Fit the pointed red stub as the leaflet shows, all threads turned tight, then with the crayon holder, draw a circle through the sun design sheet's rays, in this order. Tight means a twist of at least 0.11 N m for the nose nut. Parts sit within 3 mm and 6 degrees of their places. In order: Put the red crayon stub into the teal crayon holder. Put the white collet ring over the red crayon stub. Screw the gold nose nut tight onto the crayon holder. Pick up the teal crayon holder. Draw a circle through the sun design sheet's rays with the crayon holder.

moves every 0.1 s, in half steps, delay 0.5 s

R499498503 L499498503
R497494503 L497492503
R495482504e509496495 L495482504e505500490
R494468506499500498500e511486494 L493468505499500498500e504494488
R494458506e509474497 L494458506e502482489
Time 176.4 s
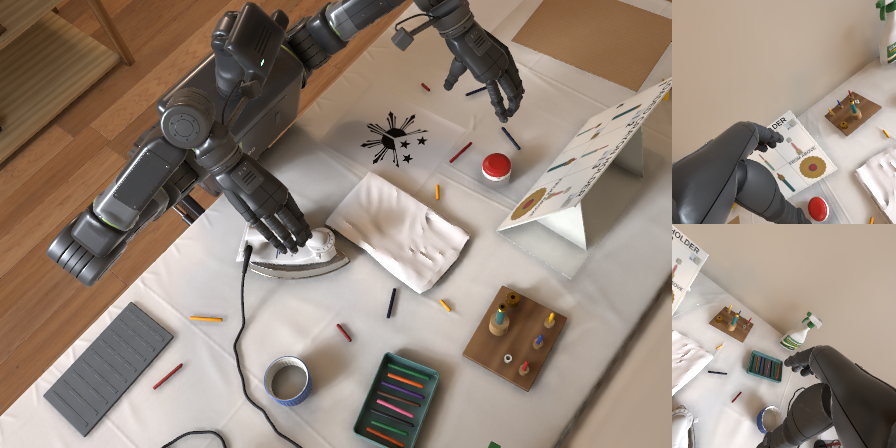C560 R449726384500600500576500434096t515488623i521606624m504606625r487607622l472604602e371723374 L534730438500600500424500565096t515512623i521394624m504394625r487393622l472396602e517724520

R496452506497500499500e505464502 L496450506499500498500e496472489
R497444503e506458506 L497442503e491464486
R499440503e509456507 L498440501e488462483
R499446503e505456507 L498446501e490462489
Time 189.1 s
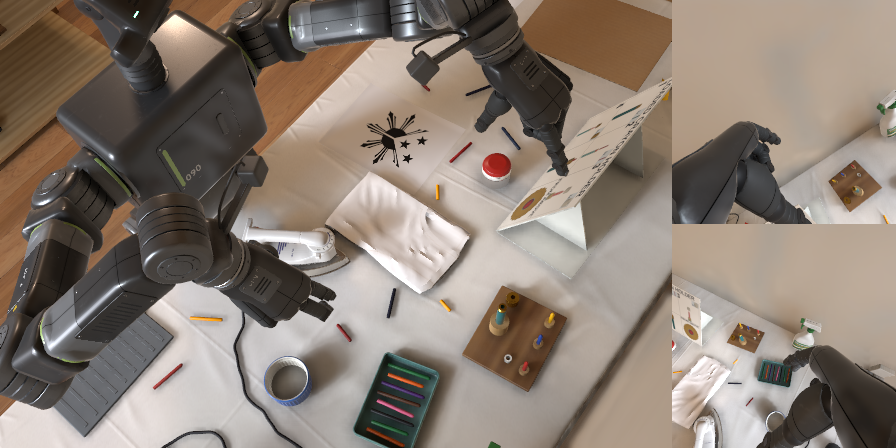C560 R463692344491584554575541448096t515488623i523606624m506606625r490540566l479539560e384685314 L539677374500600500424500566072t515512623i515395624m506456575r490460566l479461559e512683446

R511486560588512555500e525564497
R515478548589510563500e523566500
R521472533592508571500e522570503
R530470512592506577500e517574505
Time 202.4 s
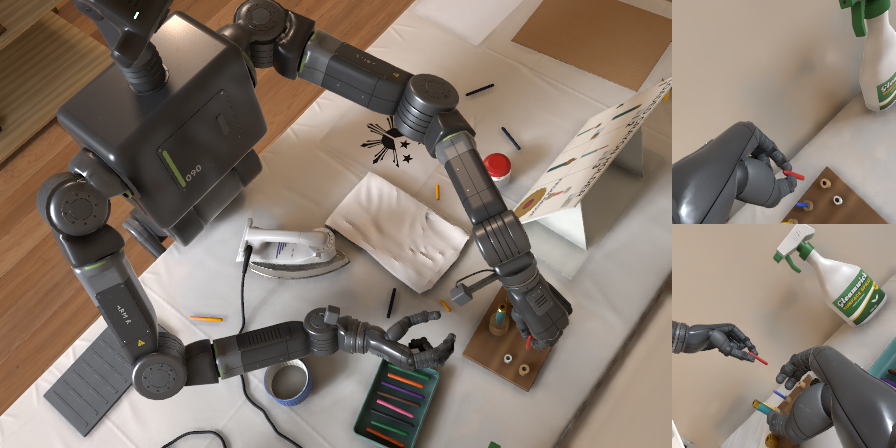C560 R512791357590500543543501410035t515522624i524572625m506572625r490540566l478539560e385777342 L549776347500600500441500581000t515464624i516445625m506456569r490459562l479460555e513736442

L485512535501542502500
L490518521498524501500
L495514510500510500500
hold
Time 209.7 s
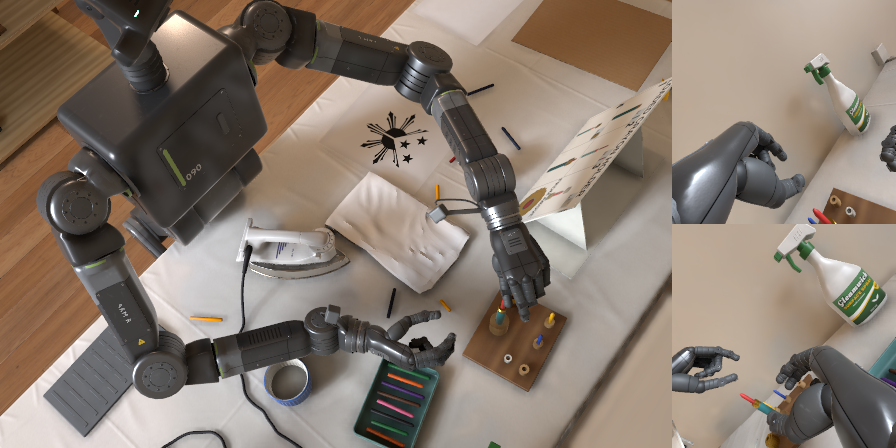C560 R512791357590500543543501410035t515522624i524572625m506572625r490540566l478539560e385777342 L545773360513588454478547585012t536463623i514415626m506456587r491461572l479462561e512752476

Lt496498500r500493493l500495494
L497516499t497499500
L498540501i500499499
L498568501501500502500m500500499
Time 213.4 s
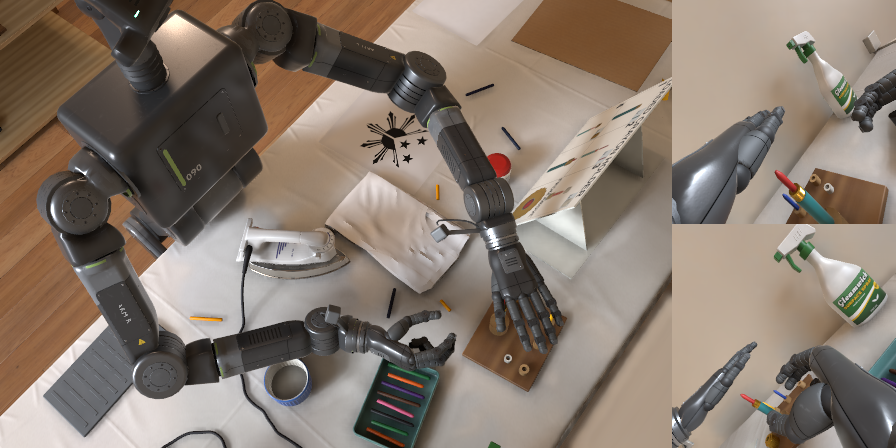C560 R512791357590500543543501410035t515522624i524572625m506572625r490540566l478539560e385777342 L545789360511589455478546586030t556396574i527356597m504347601r482355598l460378585e509758475

L488456515537500508500
L490460512532500507500
L491468510525502506500
L493480505515500505500
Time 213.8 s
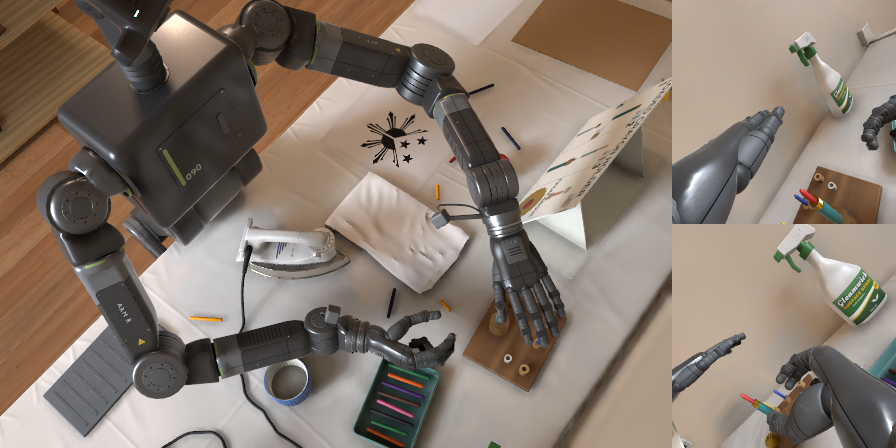C560 R512791357590500543543501410035t515522624i524572625m506572625r490540566l478539560e385777342 L543779362507596472476529593030t556396574i527356597m504347601r482355598l460378585e513751473

L496490501507500502500
hold
L498498501
hold
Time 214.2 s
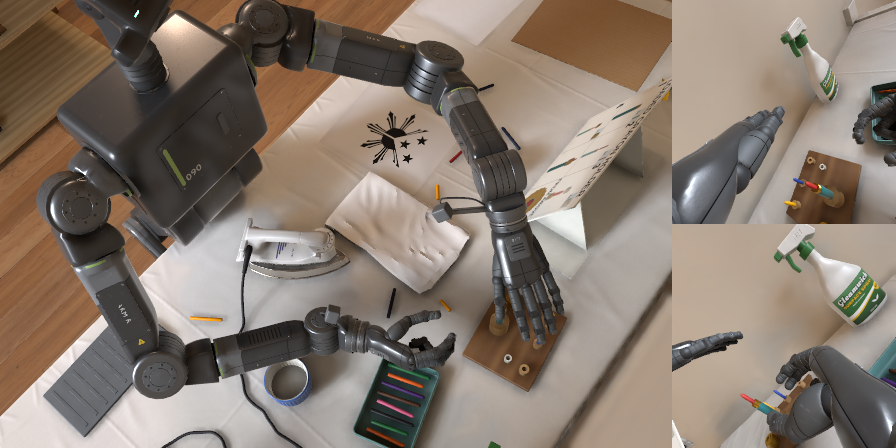C560 R512791357590500543543501410035t515522624i524572625m506572625r490540566l478539560e385777342 L541771366501600496475505597030t556396574i527356597m504347601r482355598l460378585e517741466

Lt503502501i499502502m500501502
Lt519519511i496510510m499518515r500508508l500501502
Lt521547530i492519518m499572522r502547523l502519515
Lt500575544i490527521m501602489r506590505l511562515
Lt457590540i493527516m503584459r507590465l517579485
Lt445572522i496520510m503539456r505555449l514560460
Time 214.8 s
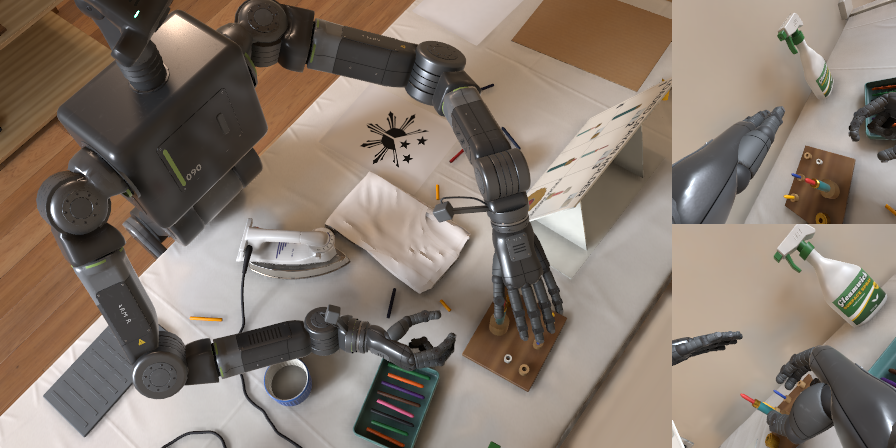C560 R512791357590500543543501410035t515522624i524572625m506572625r490540566l478539560e385777342 L541770366500600501475499597030t556396574i527356597m504347601r482355598l460378585e517739463

Lt456539506r502516465l510522461
Lt481520497m500502493l505502482
Lt490508498m500500495r500500494
L499500496500492500500t494496499i500505501l501500498
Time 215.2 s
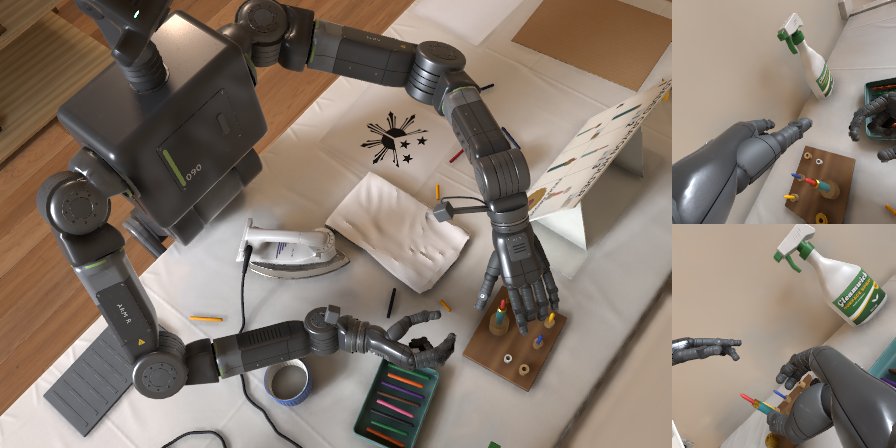C560 R512791357590500543543501410035t515522624i524572625m506572625r490540566l478539560e385777342 L541770366500600500475499597027t576438602i519374614m503418623r485405620l465402602e517739463

L498504490499478498500t496488500i500511501r500500497
L499510479501460497500t499488501i500512501
L500514472502442495500t500488500i500508499
L500516464502430495500t500487500i500508499
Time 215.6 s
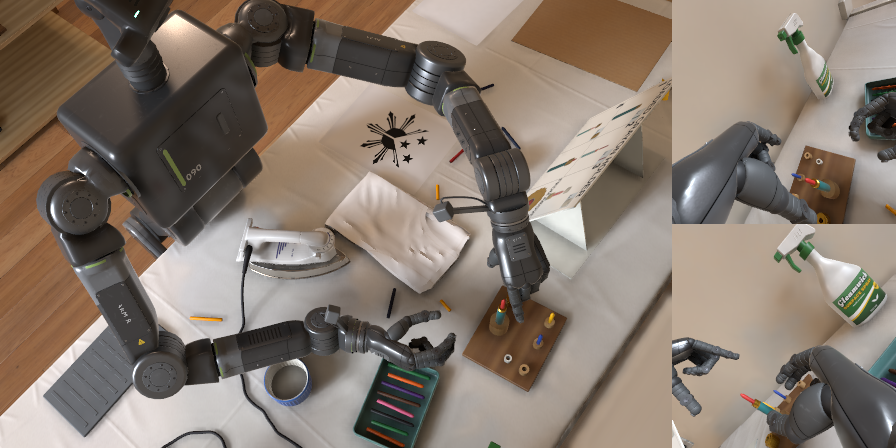C560 R512791357590500543543501410035t515522624i524572625m506572625r490540566l478539560e385777342 L541770366500600500475500597066t521507625i515396624m506457578r490460570l478461561e517739463

L501516461502424493500t500488500i500511500
L503514461502424495500t500489500i500512500e475496420
L503510463505424496500t500490500i500512500
L502508465505428496500t500491500i500512500
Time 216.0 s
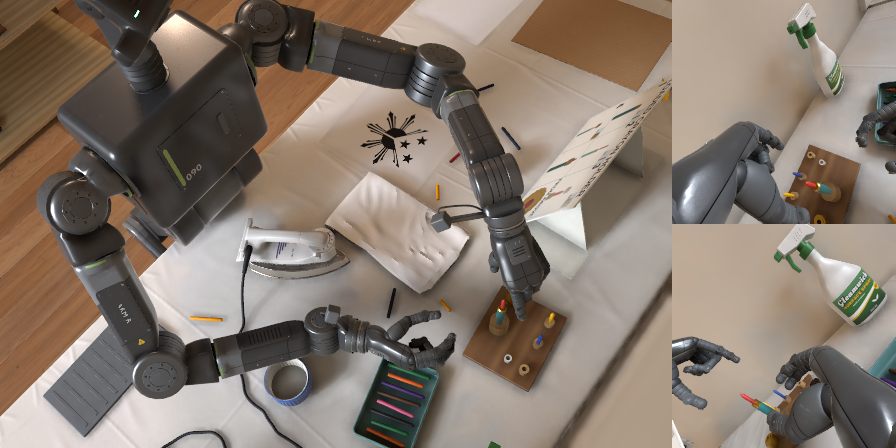C560 R512791357590500543543501410035t515522624i524572625m506572625r490540566l478539560e385777342 L541771364500600501461500592054t515500624i515407626m506456575r490460566l479461560e517739461

L499506468505436496500t500492500i500512500
L500504477503448497500t500492500i500505500
L500500483503462497500t500497500i500505500
L501516491502476499500t500497500
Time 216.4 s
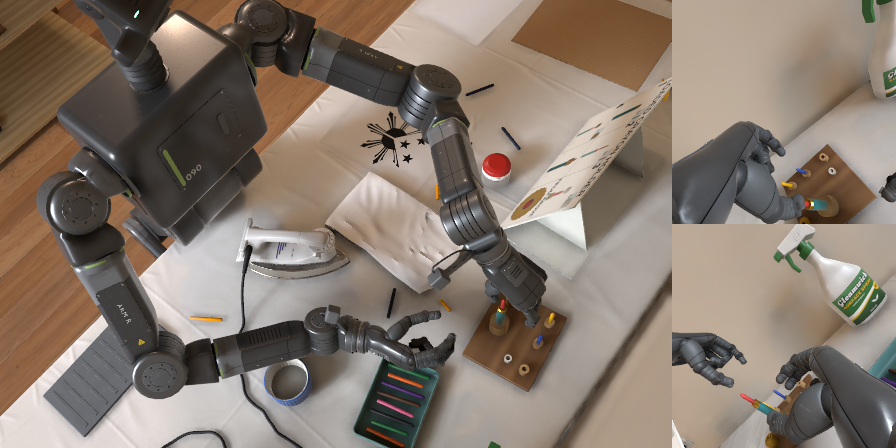C560 R512791357590500543543501410035t515522624i524572625m506572625r490540566l478539560e385777342 L542775357502600503422500562034t515486624i515419626m506456575r490460566l479461560e513741448

L501540496502490499500i500504499m500500499
L500572500t500496499i500505499m500500497r500499498l500499498
L499596503t500499500i500501500m499500500r500499500l500499500
L499604503t500499500i500498500m500500501r500500501l500500501
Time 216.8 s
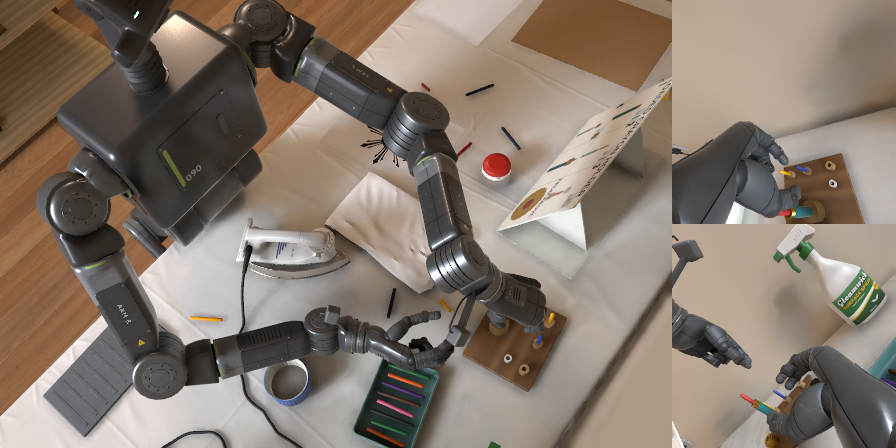C560 R512791357590500543543501410035t515522624i524572625m506572625r490540566l478539560e385777342 L543776350501600507402500522016t515476624i515432626m506456575r490460566l479461560e506738431

L498602501e476532492
L499588503e477524489
L497568503
L497540503
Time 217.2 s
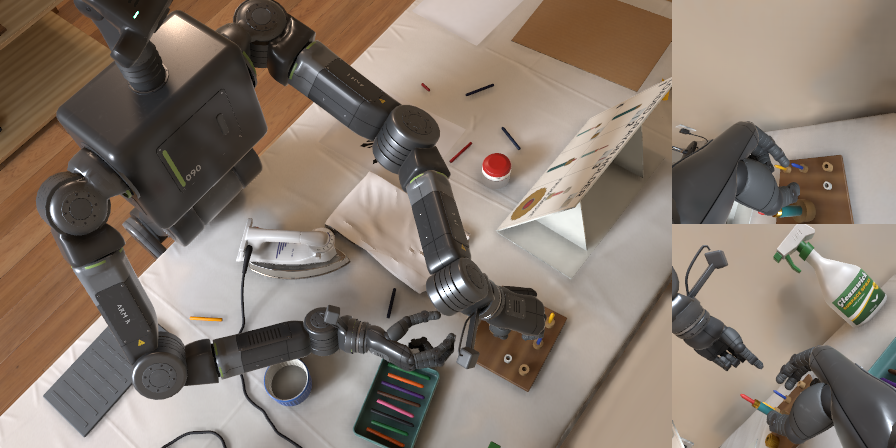C560 R512791357590500543543501410035t515522624i524572625m506572625r490540566l478539560e385777342 L544784349501600508401500512011t515473624i515436625m506456573r490460566l479461559e501739426

L499518503
hold
hold
L498496501
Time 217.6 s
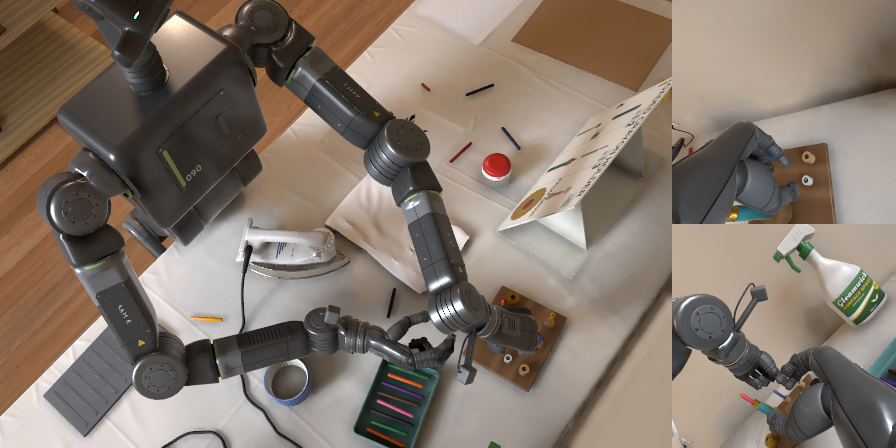C560 R512791357590500543543501410035t515522624i524572625m506572625r490540566l478539560e385777342 L544805349501600509401500512011t515472624i516435625m506456574r490460567l478461560e497746424

hold
hold
hold
hold
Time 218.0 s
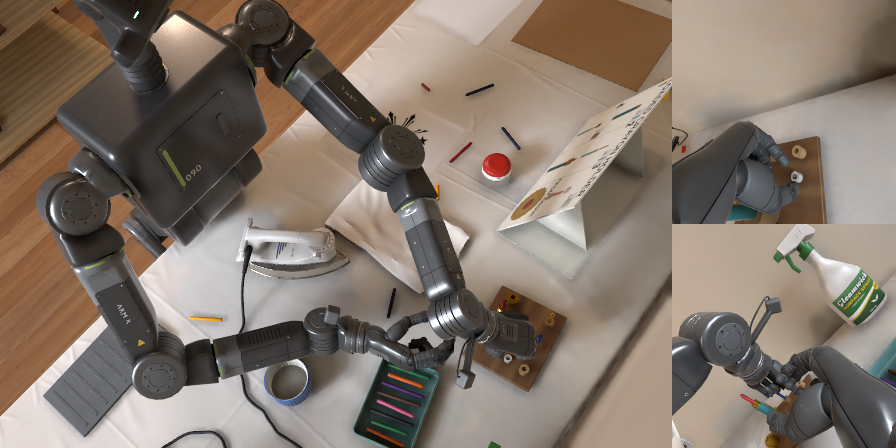C560 R512791357590500543543501410035t515522624i524572625m506572625r490540566l478539560e385777342 L543810349501600508401500512011t515472624i516435625m506456574r490460567l478461560e495748424

L501496504
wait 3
L498498501
L498502501
L496506501500498500500
L496510501
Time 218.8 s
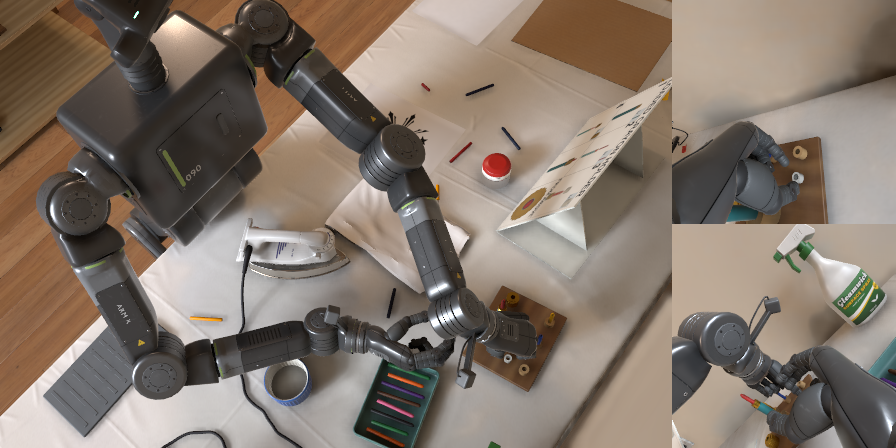C560 R512791357590500543543501410035t515522624i524572625m506572625r490540566l478539560e385777342 L544810349501600508401500512011t515472624i516435625m506456574r490460567l478461560e495748424

L498510501
L499508503
L499506503
L499506503
L499506503
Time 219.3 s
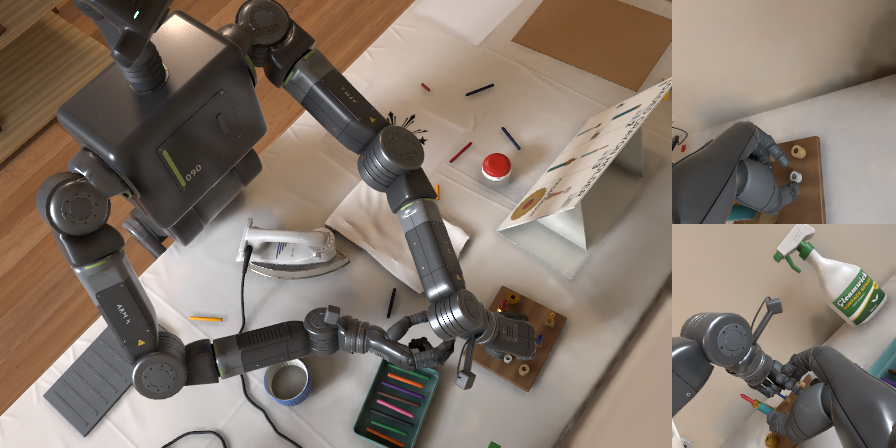C560 R512791357590500543543501410035t515522624i524572625m506572625r490540566l478539560e385777342 L543811349501600508401500511011t515472624i516435625m506456574r490460567l478461560e494748423

L498508501
L498508501
L499498503
Lt501499500
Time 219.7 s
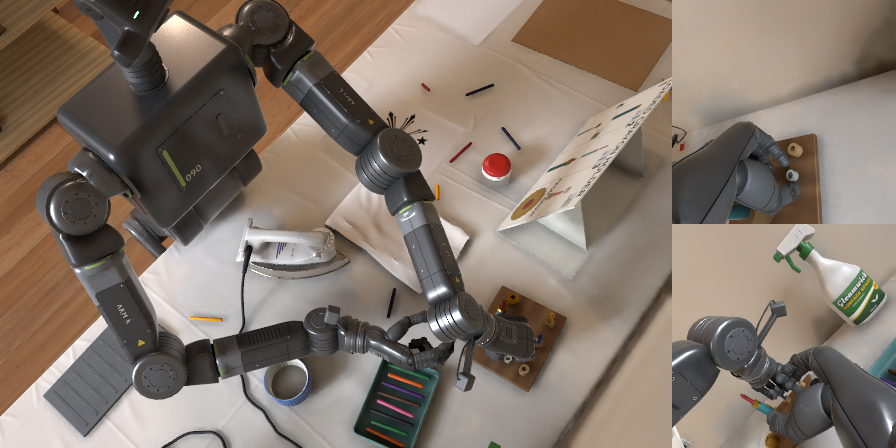C560 R512791357590500543543501410035t515522624i524572625m506572625r490540566l478539560e385777342 L543813349501600508401500511011t515472624i516435625m506456574r490460567l478461560e493749422

L501498502t500495499i500504499m500500498r500500498l501500498
Lt500494499m500500497r500500497
Lm500500497l501500497
Lm500500497r500500497
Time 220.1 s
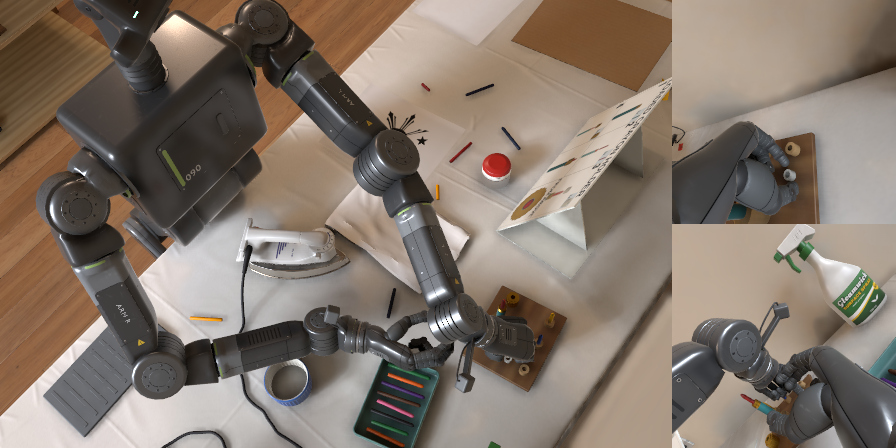C560 R512791357590500543543501410035t515522624i524572625m506572625r490540566l478539560e385777342 L543815349501600508401500511011t515471624i516435625m506456574r490460567l478461560e492749422

Lt500503501i499496501m500501500r500500499l500500499
Lt500499501i500500501m500500503r500500503l500500503
Lt500498501l500500503
Lt500497501
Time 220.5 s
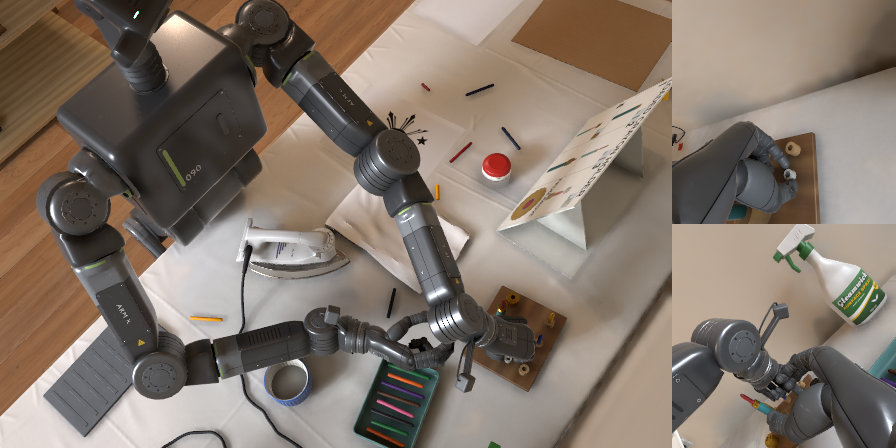C560 R512791357590500543543501410035t515522624i524572625m506572625r490540566l478539560e385777342 L543815349501600508401500511005t515467624i516438624m507456572r490460564l479461558e493749422

L499498503t500495500i500503500
Lt500494500i500503501
Lt500497499i500501500
Lt500495498i500503499r500500499l500500499
Lt501494498i501505498m500500497r500500497l500500497
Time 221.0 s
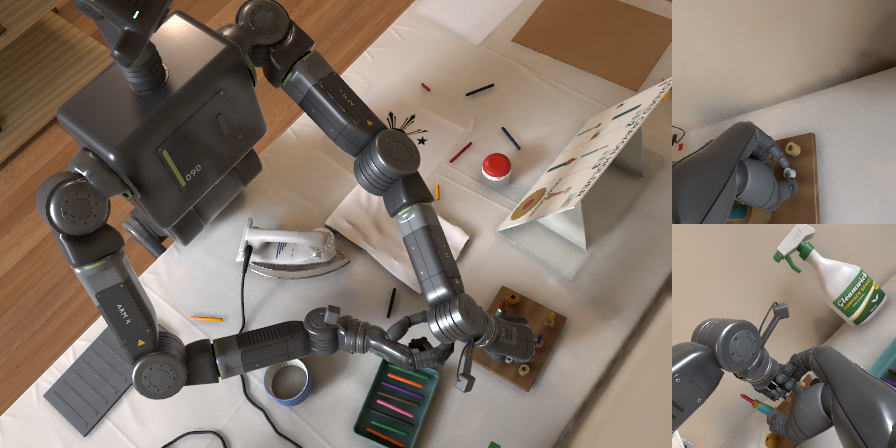C560 R512791357590500543543501410035t515522624i524572625m506572625r490540566l478539560e385777342 L543814349501600508401500511004t515466624i516437625m507457573r490460566l479461559e493749422

Lt501493498i501506498
Lm500500497r500500497
Lm500500497r500500497l501499498
Lm500500497r500500497l501499498
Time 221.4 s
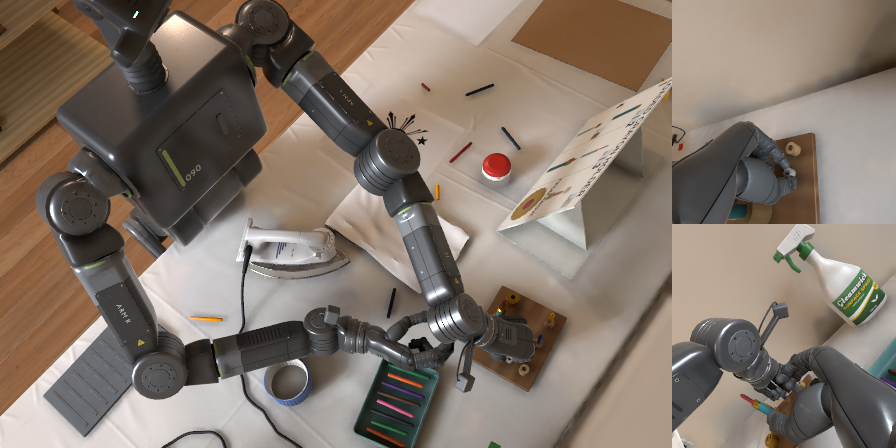C560 R512791357590500543543501410035t515522624i524572625m506572625r490540566l478539560e385777342 L543814349501600508401500511002t515464625i515438626m507456574r490460566l479461560e493749422

hold
Lm500500497r500499498l500499498
hold
L499494503
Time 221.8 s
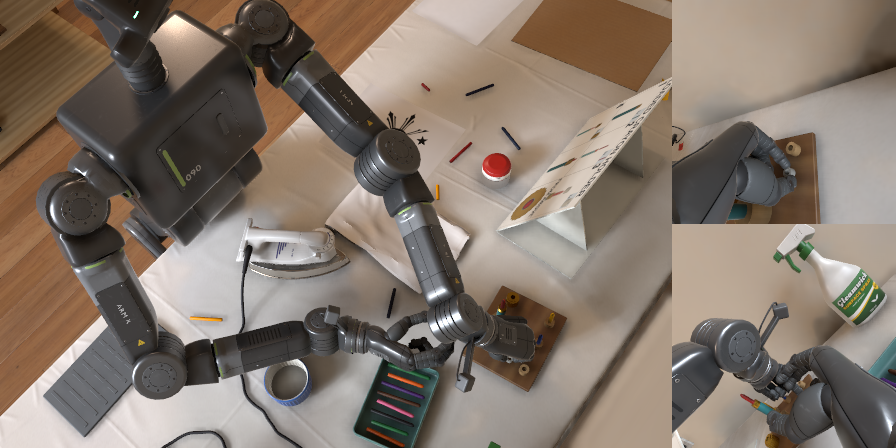C560 R512791357590500543543501410035t515522624i524572625m506572625r490540566l478539560e385777342 L543814349501600508401500511000t515463625i516439625m507456571r490460563l478461557e493749422

L499478503498500501500
L499458503
L500432500
L500412500
L498400501
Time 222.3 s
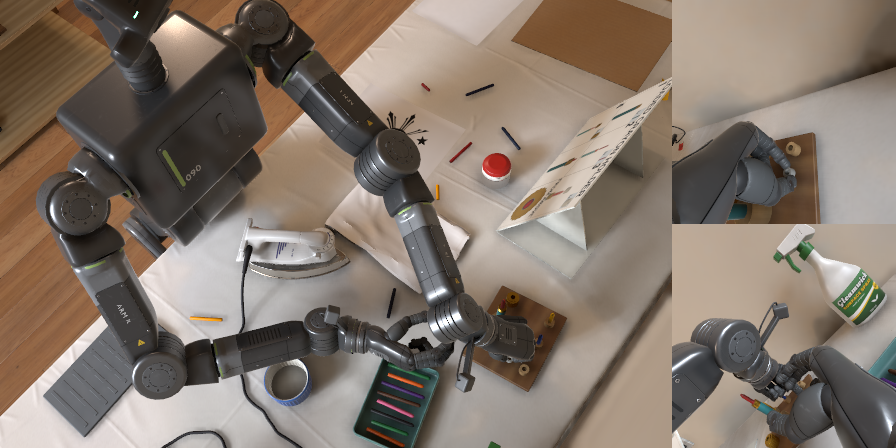C560 R512791357590500543543501410035t515522624i524572625m506572625r490540566l478539560e385777342 L543814349501600508401500511000t515463625i516439625m507456567r490459560l479459554e493749422

L499396503
L499394503
L499402509e524460508
L495420532e534474530
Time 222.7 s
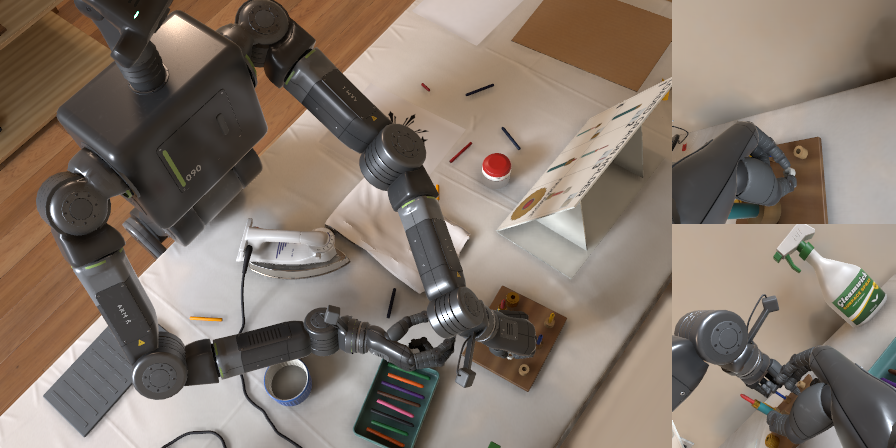C560 R512791357590500543543501410035t515522624i524572625m506572625r490540566l478539560e385777342 L543807349501600507401500511000t515463625i516439625m507456566r490459560l479459554e496748425

L493442558
L491472576
L491494576
L493512556
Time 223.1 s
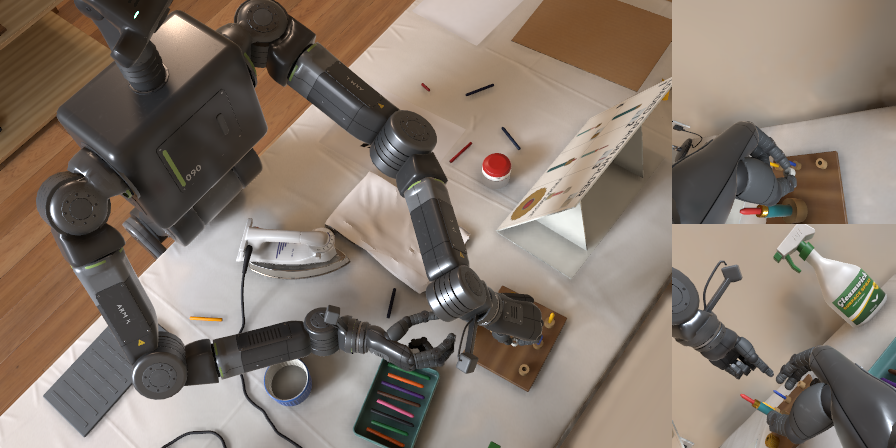C560 R512791357590500543543501410035t515522624i524572625m506572625r490540566l478539560e385777342 L543787349501600507401500511000t515463625i516439625m507456566r490459560l479459554e501742427

L495518532
L496514512
hold
L498500501
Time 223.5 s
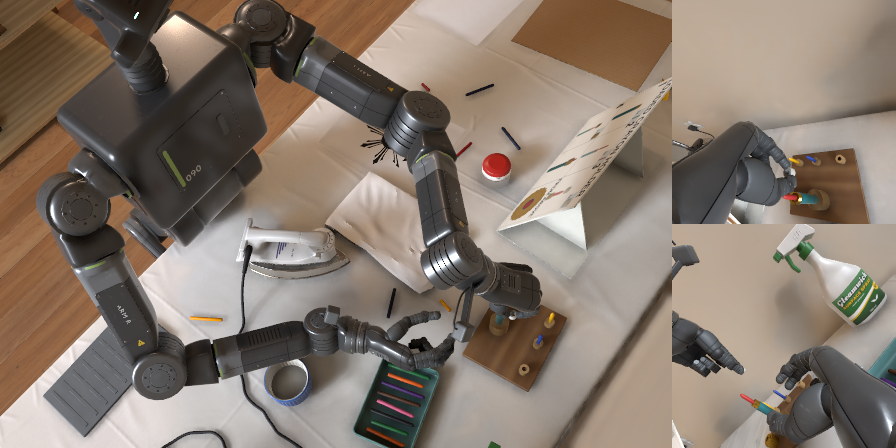C560 R512791357590500543543501410035t515522624i524572625m506572625r490540566l478539560e385777342 L542775358501600507401500511000t515463625i516439625m507456566r490459560l479459554e508740436

hold
hold
hold
hold
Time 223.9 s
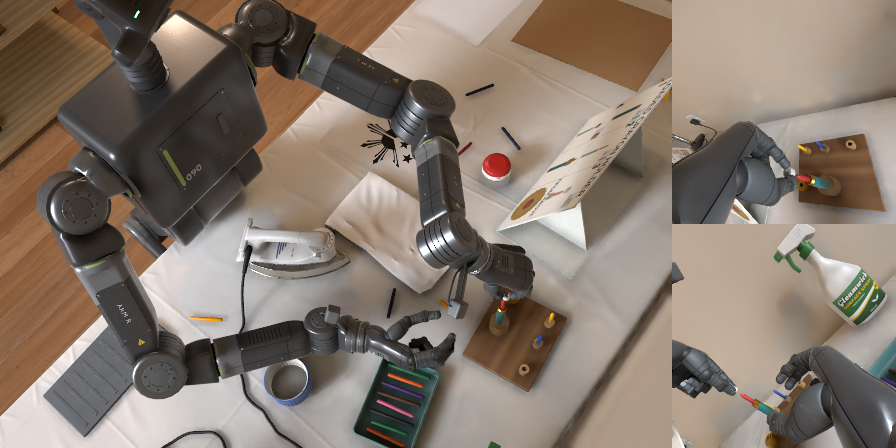C560 R512791357590500543543501410035t515522624i524572625m506572625r490540566l478539560e385777342 L541778366501600507401500511000t515463625i516439625m507456566r490459560l479459554e510743444

L496502501
L494506500
L494510500
L496510499
L498510501
L498510501
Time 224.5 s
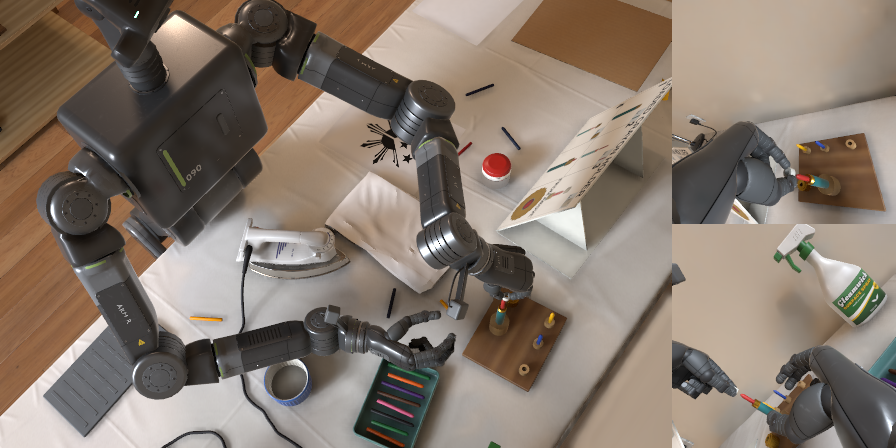C560 R512791357590500543543501410035t515522624i524572625m506572625r490540566l478539560e385777342 L541778366501600508401500511000t515463625i516439625m507456566r490459560l479459554e510743444

L498510501
L498510501
L499510503
L499510503
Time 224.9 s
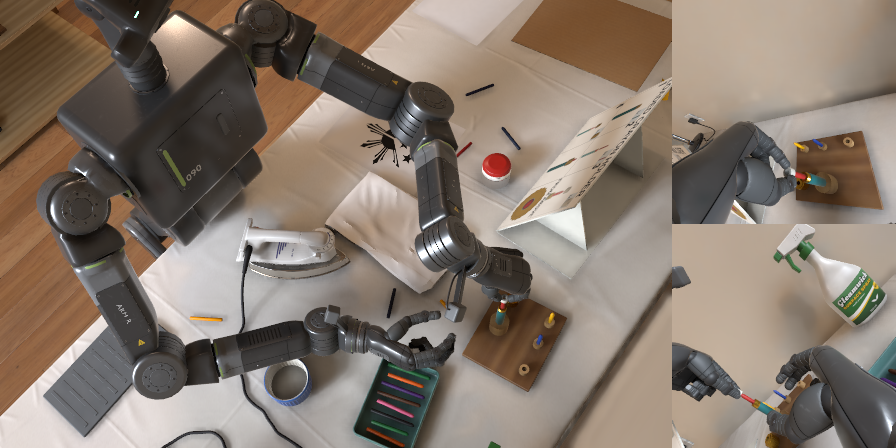C560 R512791357590500543543501410035t515522624i524572625m506572625r490540566l478539560e385777342 L540780366501600508401500511000t515463625i516439625m507456566r490459560l479459554e510745444

L499510503
L498510501
L498510501
L498510501
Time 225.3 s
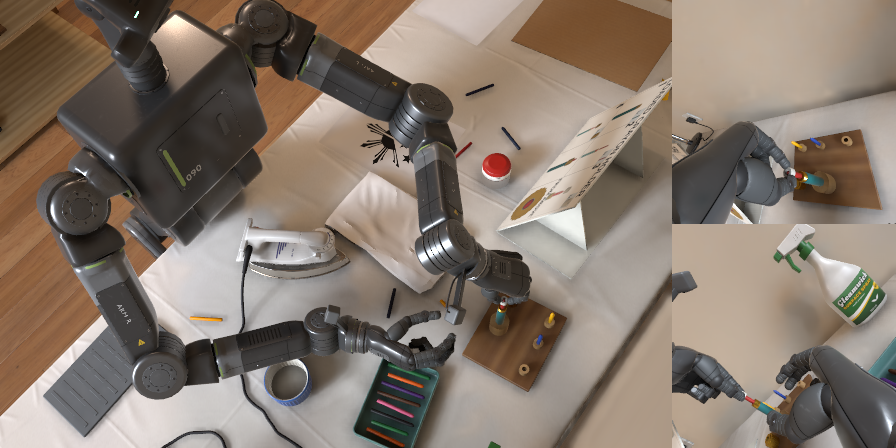C560 R512791357590500543543501410035t515522624i524572625m506572625r490540566l478539560e385777342 L540783366501600508401500511000t515463625i516439625m507456566r490459560l479459554e509746444

L498508501
L498508501
L498508501
hold
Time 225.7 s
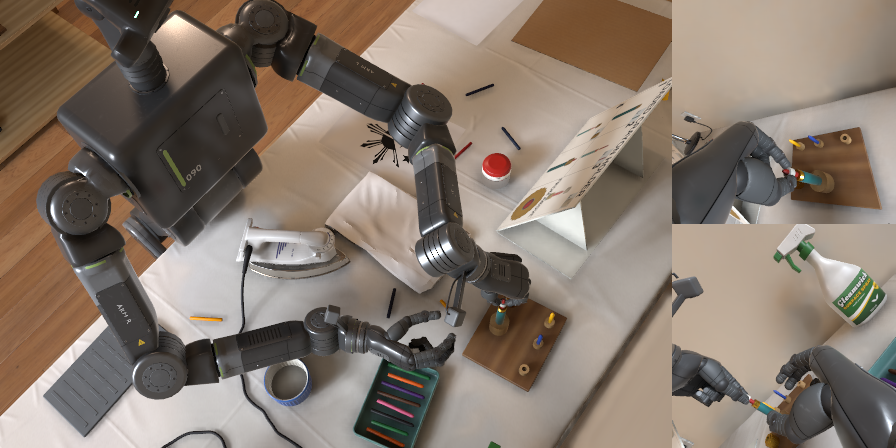C560 R512791357590500543543501410035t515522624i524572625m506572625r490540566l478539560e385777342 L540785366501600508401500511000t515463625i516439625m507456566r490459560l479459554e509747444

hold
hold
hold
hold
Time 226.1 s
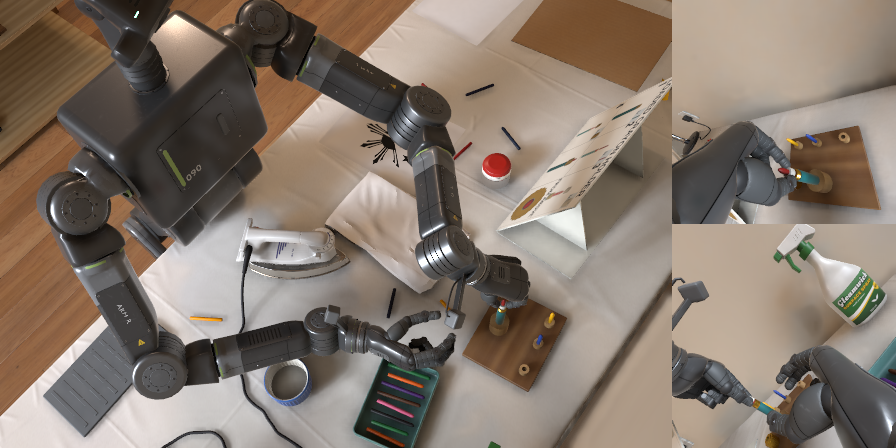C560 R512791357590500543543501410035t515522624i524572625m506572625r490540566l478539560e385777342 L540788366501600508401500511000t515463625i516439625m507456566r490459560l479459554e508748444

L498500501
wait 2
Lt501495499r500499499
Lt500498499i500502499
Lt500501500i500499500r500501500
Lr500501501
Lt500502500i500498500
Lt500502500i500498500
Lt500504500i500496500
Lt500512500i499491500m500501503r500500502l500501502
Li499493500m500502504l500502503
